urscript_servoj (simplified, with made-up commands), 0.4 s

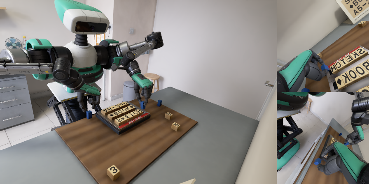R joints 119 72 -99 131 120 -61 -39, 366 -122 66, 0 0 -100, -3 100 0, 15, tips 15 25 124, 15 68 126, 6 43 74, -10 40 66, -21 39 59. L joints 136 43 -114 130 59 -73 95, 502 79 90, 19 1 -98, -98 -1 -19, 5, tips 15 -33 124, 16 -61 125, 7 -45 62, -10 -42 56, -22 -42 51. Torso joints 169. Base. Camera 910 -423 429, -60 68 -41, 71 69 10
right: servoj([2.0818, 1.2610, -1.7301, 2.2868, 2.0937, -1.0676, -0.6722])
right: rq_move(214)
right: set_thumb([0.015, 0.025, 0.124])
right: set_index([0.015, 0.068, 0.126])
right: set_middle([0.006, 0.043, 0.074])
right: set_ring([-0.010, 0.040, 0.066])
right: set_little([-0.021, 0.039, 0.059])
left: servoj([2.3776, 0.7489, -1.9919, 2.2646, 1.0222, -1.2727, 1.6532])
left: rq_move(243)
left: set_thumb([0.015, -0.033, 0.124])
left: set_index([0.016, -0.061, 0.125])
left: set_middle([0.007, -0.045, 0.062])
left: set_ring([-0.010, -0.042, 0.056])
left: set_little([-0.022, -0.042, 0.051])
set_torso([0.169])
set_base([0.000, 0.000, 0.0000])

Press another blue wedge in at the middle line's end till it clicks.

right: servoj([2.0760, 1.2587, -1.7309, 2.2822, 2.0953, -1.0696, -0.6795])
right: set_index([0.014, 0.069, 0.126])
right: set_ring([-0.010, 0.040, 0.067])
right: set_little([-0.021, 0.039, 0.060])
left: servoj([2.3720, 0.7494, -1.9956, 2.2731, 1.0036, -1.2737, 1.6689])
left: rq_move(255)
left: set_thumb([0.017, -0.050, 0.118])
left: set_index([0.018, -0.045, 0.120])
